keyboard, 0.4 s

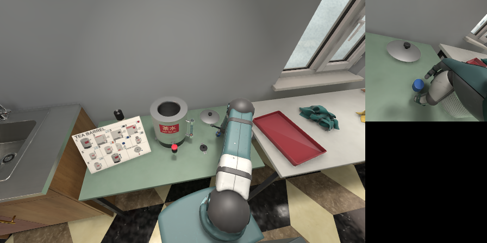R 284 907 699, -20 97 13, 57 1 82, 34, tips 15 13 124, 15 80 125, 7 44 74. Base. Camera 990, 0 75 66, 100 0 0

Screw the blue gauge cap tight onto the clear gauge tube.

> d11 f10 w7
